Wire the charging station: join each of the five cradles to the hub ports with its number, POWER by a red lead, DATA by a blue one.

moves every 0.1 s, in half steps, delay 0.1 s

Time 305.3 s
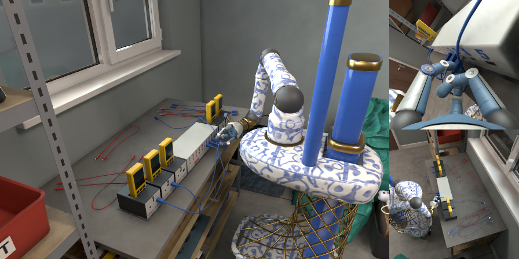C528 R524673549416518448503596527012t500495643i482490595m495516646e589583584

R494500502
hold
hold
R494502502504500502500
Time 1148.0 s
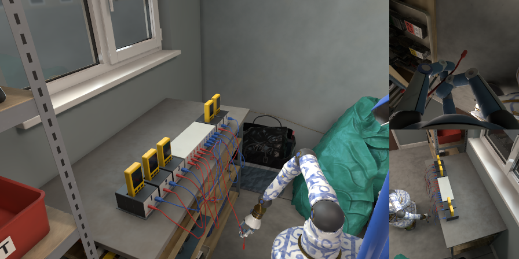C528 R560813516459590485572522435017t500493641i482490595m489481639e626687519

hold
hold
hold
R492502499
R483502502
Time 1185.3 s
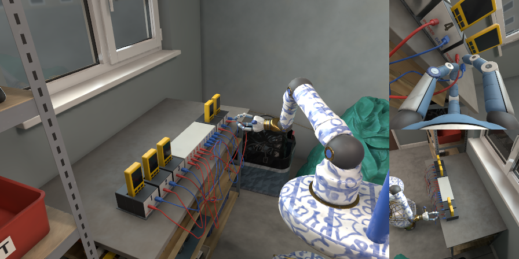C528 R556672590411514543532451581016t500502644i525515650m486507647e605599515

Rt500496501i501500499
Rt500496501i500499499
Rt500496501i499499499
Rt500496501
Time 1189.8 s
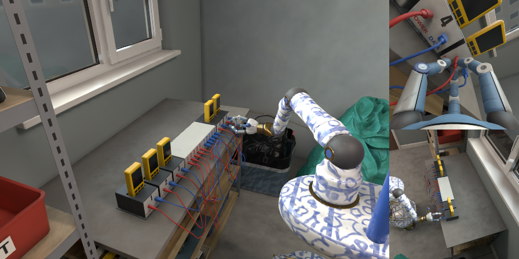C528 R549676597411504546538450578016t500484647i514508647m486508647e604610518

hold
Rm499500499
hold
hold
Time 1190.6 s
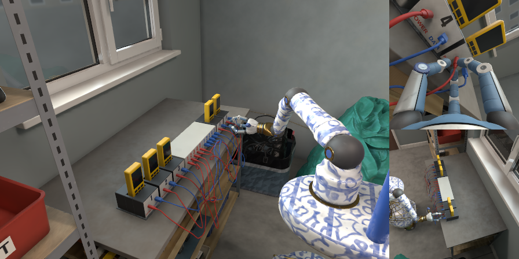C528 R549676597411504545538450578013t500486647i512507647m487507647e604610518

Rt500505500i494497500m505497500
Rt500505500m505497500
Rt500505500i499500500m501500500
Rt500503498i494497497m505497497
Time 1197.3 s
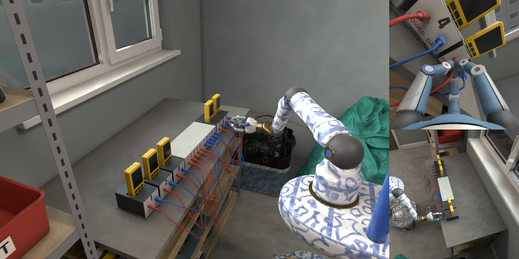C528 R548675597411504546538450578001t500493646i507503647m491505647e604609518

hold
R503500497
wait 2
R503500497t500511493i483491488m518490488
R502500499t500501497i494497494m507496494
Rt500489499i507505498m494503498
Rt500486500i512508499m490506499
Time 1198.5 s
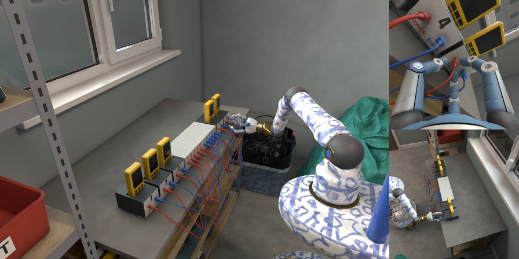C528 R548675597411504545538450578029t500477647i520511646m481511646e604609518

Rt500501500
R502498499m499500501
R510496494
R522494489
R531490484
R540482479m501500499
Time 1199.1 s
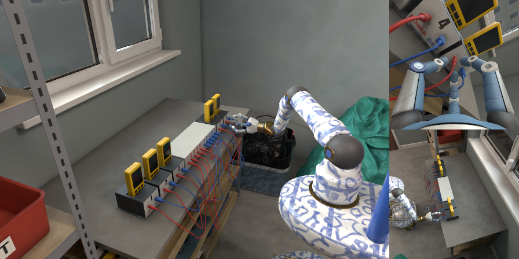C528 R552674595411504546538450578029t500478646i520511646m480511647e606606517

R555466472
R569454467
R574450463e527446485
R575452462
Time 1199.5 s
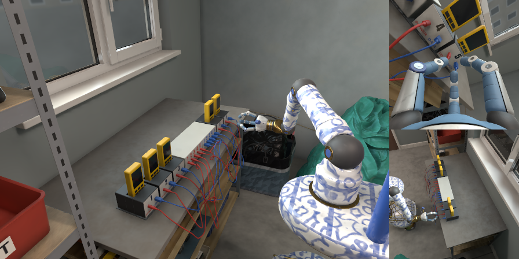C528 R564666589411504546538450578028t500478646i520511646m481511646e612595515

R569458464
R562464471
R547472478
R533480483
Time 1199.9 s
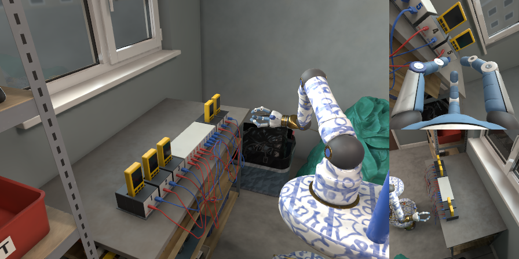C528 R579658581411504546538450578028t500478646i520511646m481511646e617587511

R516492491
hold
R500500500
hold
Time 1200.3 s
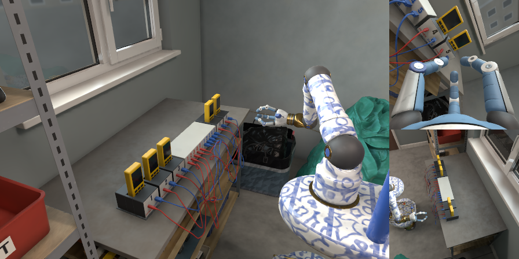C528 R582656579411504546538450578028t500478646i520511646m481511646e618586511

Rt500496500i502501500m497502500
Rt500491500i507504500m492505500
Rt500486500i512507500m488507500
Rt500483500i515509500m485508500
Rt500482500i516509500m484509500
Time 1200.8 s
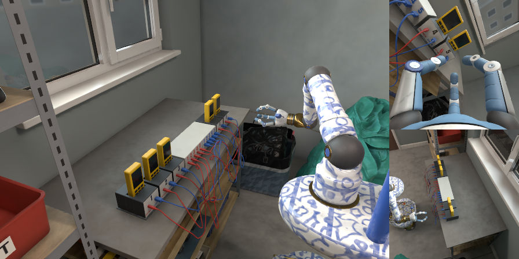C528 R582656579411504546538450578048t500467647i527516646m473516646e618586511

Rt500482500i516509500m483509500
Rt500483500i517509500m483510500
Rt500483500i517510500m483510500
Rt500482500i517510500m484510500
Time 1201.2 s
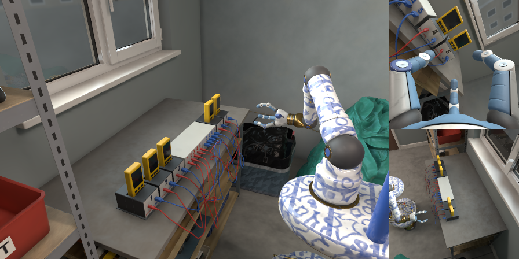C528 R582656579411504546538450578093t500445647i547527647m453527647e618586511

Rt500485500i516510500m484509500
Rt500481500i516509500m484509500
Rt500488500
Rt500491500
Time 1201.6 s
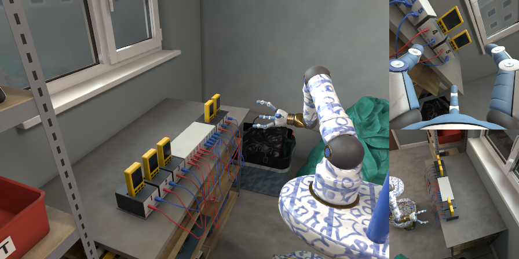C528 R582656579411504546538450578141t500422647i568539647m432539647e618586511

Rt500498500i501501500
hold
hold
hold
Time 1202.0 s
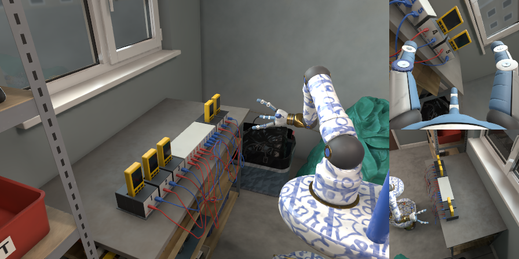C528 R582656579411504546538450578142t500418647i571541647m429541647e618586511

hold
hold
hold
hold
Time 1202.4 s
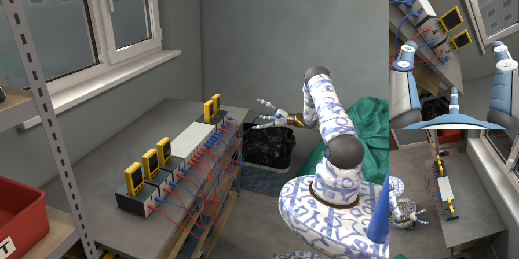C528 R582656579411504546538450578142t500418647i571541647m429541647e618586511

hold
hold
hold
hold
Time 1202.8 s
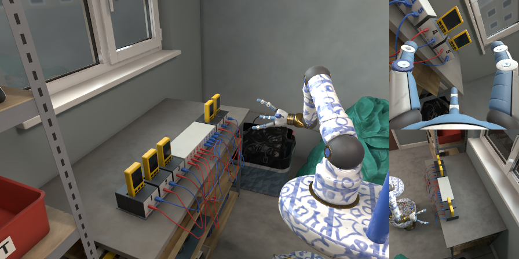C528 R582656579411504546538450578142t500418647i571541647m429541647e618586511

done
